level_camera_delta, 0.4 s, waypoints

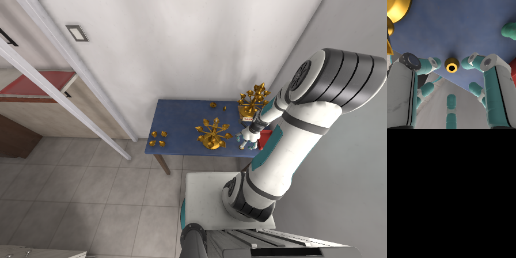R 337 754 393, -1 100 -1, 93 1 -38, 64, tips 0 -40 147, 38 -13 147, 23 32 147, -23 32 147, -38 -12 147. Base. Camera 846, 0 84 55, 100 0 0

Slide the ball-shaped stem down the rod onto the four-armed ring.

R503522499501500499501t500500500i500500500m500500500r500500500l500500500 B500500500
